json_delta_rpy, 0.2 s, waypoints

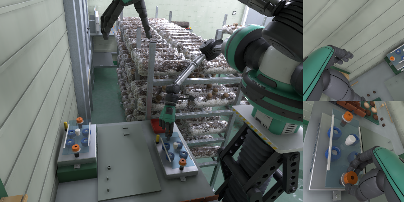R 293 -259 80, 0 0 -100, 41 91 0, 20, tips 13 29 124, 24 64 125, 7 65 125, -10 40 60, -21 39 54. L 533 -50 606, 0 0 -100, -100 0 0, 96, tips 15 12 123, 21 -106 124, 4 -106 125, -13 -107 122, -28 -104 102. Base. Camera 603 526 720, -22 -85 -48, -97 22 6

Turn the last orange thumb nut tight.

{"right": {"position": {"x": -1.1, "y": 0.9, "z": 0.1}, "rotation": {"roll": 0.5, "pitch": 0.0, "yaw": -16.6}, "grip": 0.06, "thumb": {"thumb_x": 5.8, "thumb_y": 14.6, "thumb_z": -3.9}, "index": {"index_x": -1.2, "index_y": -6.2, "index_z": -1.8}, "middle": {"middle_x": -0.5, "middle_y": -6.8, "middle_z": -2.2}, "ring": {"ring_x": 0.0, "ring_y": 1.1, "ring_z": -2.1}, "little": {"little_x": 0.3, "little_y": 0.1, "little_z": -0.7}}, "left": {"position": {"x": 0.1, "y": -0.1, "z": 0.0}}, "base": {"forward": -0.1, "left": -0.1, "turn_left": 0.0}}
